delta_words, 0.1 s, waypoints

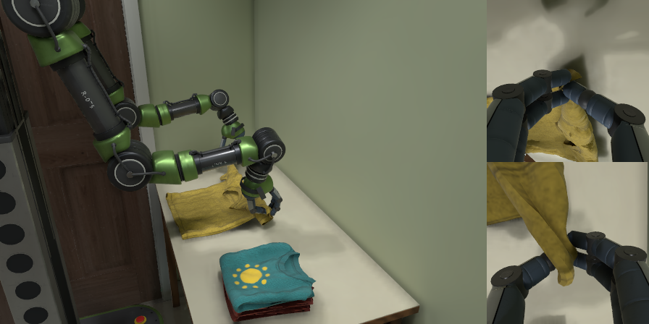R 63 576 968, 31 89 32, 90 -39 21, 0, tips 0 -4 141, 12 7 144, -12 7 144. L -64 575 1350, -14 96 -23, 99 14 1, 0, tips 0 4 141, 12 -6 145, -12 -4 144. Base. Camera 649, -1 40 92, 100 2 0

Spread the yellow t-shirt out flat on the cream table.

R near 1 tipaway 0t500514492i500488494m500487494 L right 0 open 1t500484491i500515492m500513493 B525500500
